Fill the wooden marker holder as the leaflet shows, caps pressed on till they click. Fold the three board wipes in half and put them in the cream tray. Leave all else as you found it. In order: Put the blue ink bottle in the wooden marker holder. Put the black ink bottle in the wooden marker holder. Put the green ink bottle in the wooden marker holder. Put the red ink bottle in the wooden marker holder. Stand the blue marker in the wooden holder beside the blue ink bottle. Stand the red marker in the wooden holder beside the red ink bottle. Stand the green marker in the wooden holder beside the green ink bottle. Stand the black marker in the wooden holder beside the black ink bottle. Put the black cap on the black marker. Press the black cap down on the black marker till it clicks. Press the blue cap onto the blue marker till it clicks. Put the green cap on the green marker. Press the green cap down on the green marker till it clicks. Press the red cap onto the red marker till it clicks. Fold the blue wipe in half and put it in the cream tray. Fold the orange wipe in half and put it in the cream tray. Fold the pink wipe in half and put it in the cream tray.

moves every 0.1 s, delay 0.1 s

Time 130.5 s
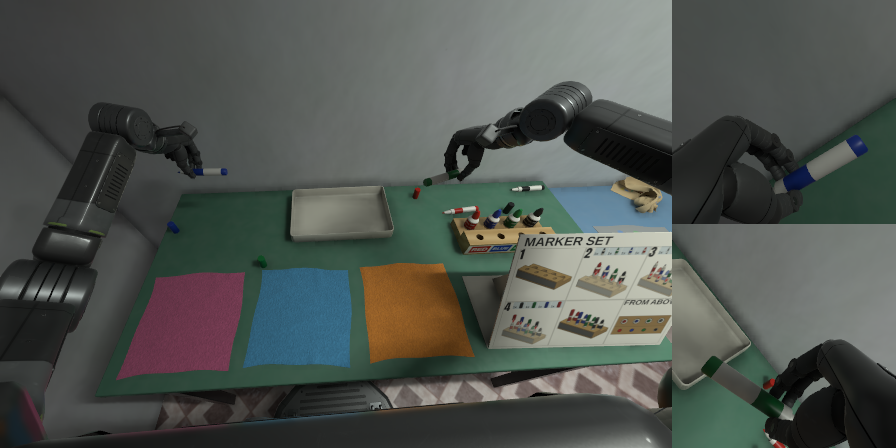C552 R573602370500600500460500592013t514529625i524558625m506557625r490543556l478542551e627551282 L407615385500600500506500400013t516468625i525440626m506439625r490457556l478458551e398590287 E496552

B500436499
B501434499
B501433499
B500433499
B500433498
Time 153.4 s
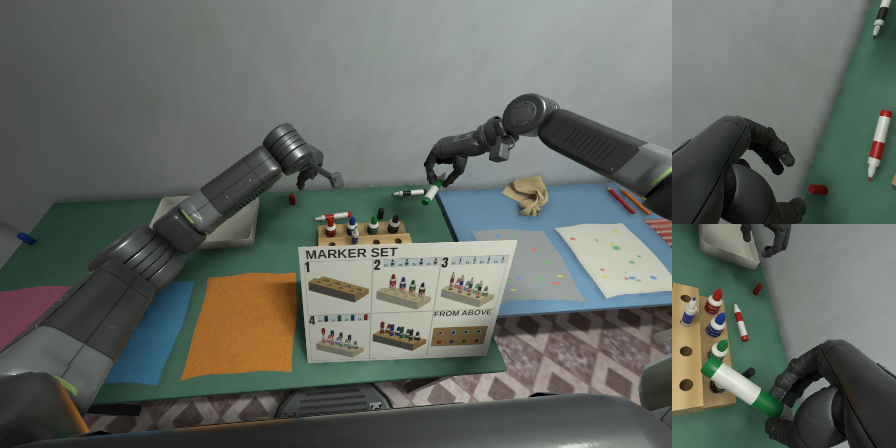C552 R566612372500600500417500556013t514529625i524558625m506557625r490543556l478542551e620558291 L481620381474595516461505408032t515477625i523429625m506430625r490460566l478461559e424591301 E496552

L491505505497484492500
L492506505497484492500
L493506504497484492500
L493506503497484492500e506500501
L493505504497484491500
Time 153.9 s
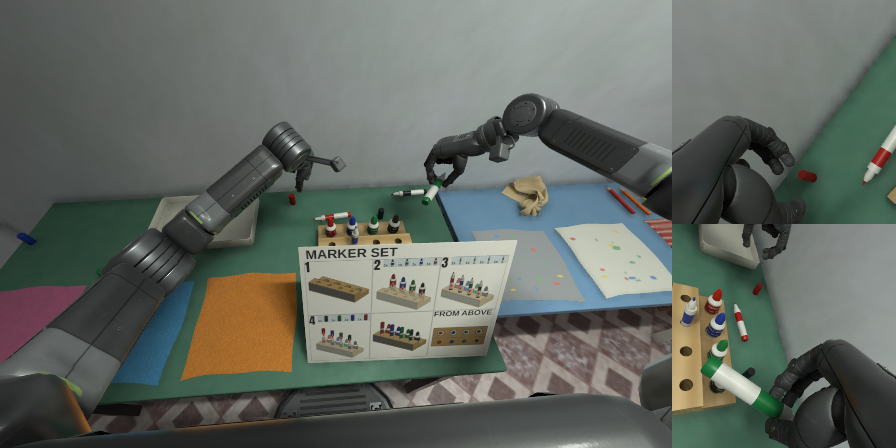C552 R566612372500600500417500556013t514529625i524558625m506557625r490543556l478542551e620558291 L478623383485599504488503401032t515477625i523429625m506430625r490460566l478461559e427593301 E496552

L493505504497484491500
L494506503497485492500
L495505503497486493500
L496504502497488494500
L497503501498491495500
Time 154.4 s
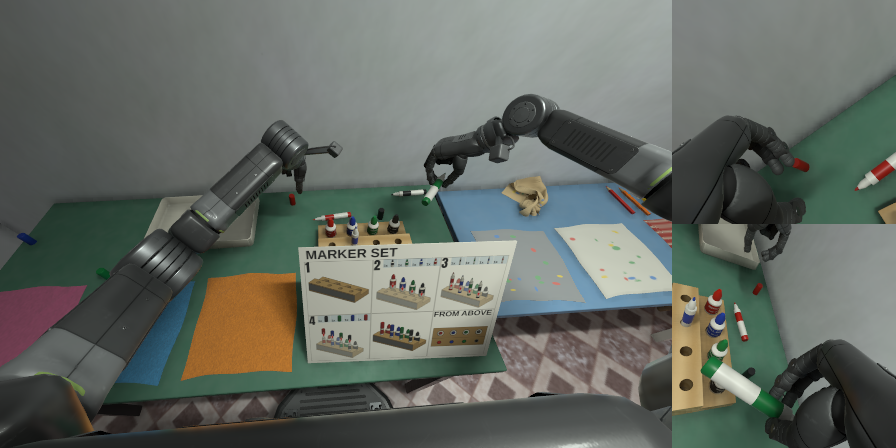C552 R566612372500600500417500556013t514529625i524558625m506557625r490543556l478542551e620558291 L476627385498600497513497401032t515477625i523429625m506430625r490460566l478461559e430594301 E496552

L498502500499494497500
hold
hold
hold
L499498499e496494503
Le490486506
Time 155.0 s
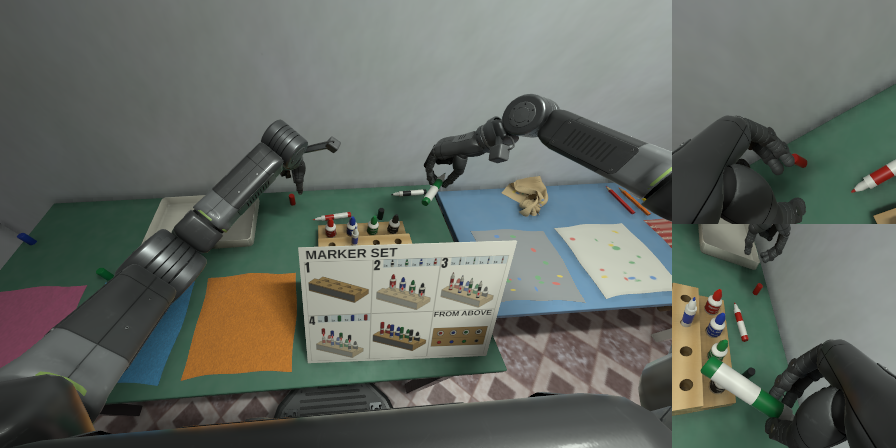C552 R566612372500600500417500556013t514529625i524558625m506557625r490543556l478542551e620558291 L476627385501600496518496402032t515477625i523429625m506430625r490460566l478461559e431593301 E496552

Le485478509
Le484474510
Le486473510
Le488472509
Le491471509
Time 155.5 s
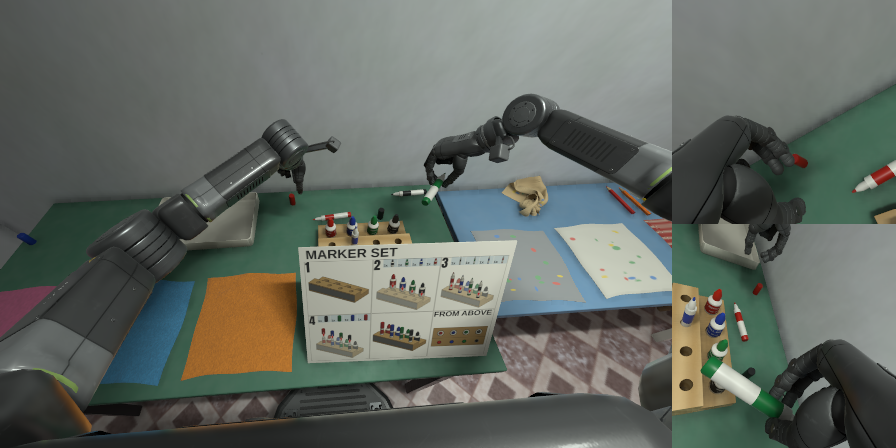C552 R566612372500600500417500556013t514529625i524558625m506557625r490543556l478542551e620558291 L476627385501600496518496402032t515477625i523429625m506430625r490460566l478461559e424581305 E496552

Le493471508
Le495471508
Le496469507
Le499469507
Rt502516496 L500498499e502470506
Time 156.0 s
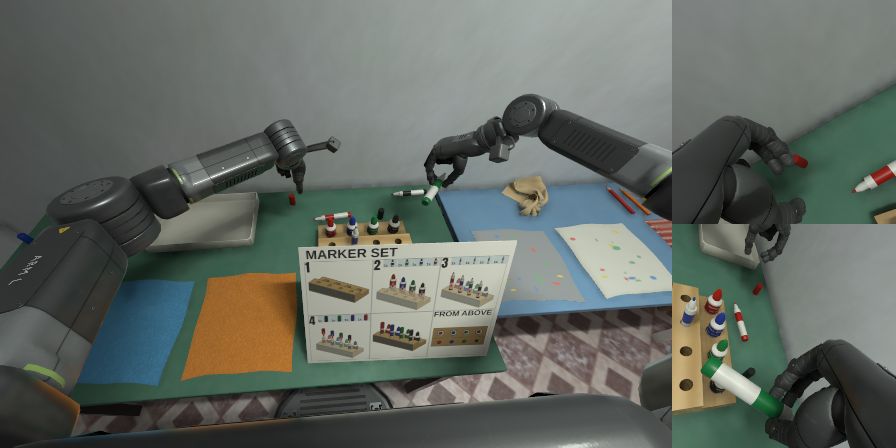C552 R566612372500600500417500556013t514529625i524558625m506557625r490543556l478542551e620558291 L476627385501600496518496402032t515477625i523429625m506430625r490460566l478461559e421567309 E496552

Le503479504
hold
L499499499
hold
hold
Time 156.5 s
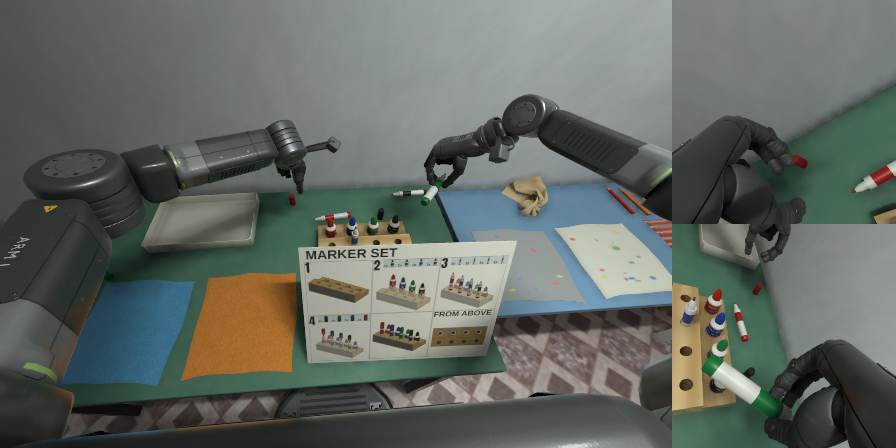C552 R566612372500600500417500556013t515529625i524558625m506557625r490543556l478542551e620558291 L476627385501600496518496402032t515477625i523429625m506430625r490460566l478461559e421562310 E496552

L501501499
L503503499
L508507500
L511511501
L515515502
L517517502
